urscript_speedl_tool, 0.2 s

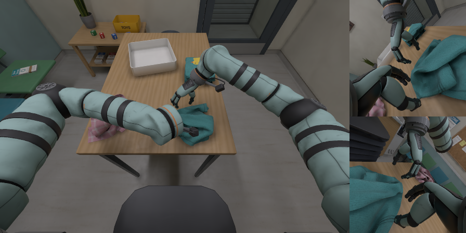R 37 433 337, 0 100 0, -96 0 -29, 45, tips 13 10 104, 18 68 105, 4 68 106. L -22 432 238, -1 100 0, 8 0 -100, 45, tips 13 -11 104, 18 -68 105, 4 -68 106. Base. Head 0 48. Camera 1317, 0 84 54, 100 0 0

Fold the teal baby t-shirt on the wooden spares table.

speedl(in_tool([0.007, 0.003, 0.081, 0.01, -0.03, -0.13]), a=5) # right
rq_move(113) # right
set_thumb([0.000, 0.000, 0.000]) # right
set_index([0.000, 0.000, 0.000]) # right
set_middle([0.000, 0.000, 0.000]) # right
speedl(in_tool([0.012, 0.003, 0.083, 0.00, 0.00, 0.00]), a=5) # left
rq_move(113) # left
set_thumb([0.000, 0.000, 0.000]) # left
set_index([0.000, 0.000, 0.000]) # left
set_middle([0.000, 0.000, 0.000]) # left
set_base([0.000, 0.000, 0.00])
set_head([0.00, 0.00])
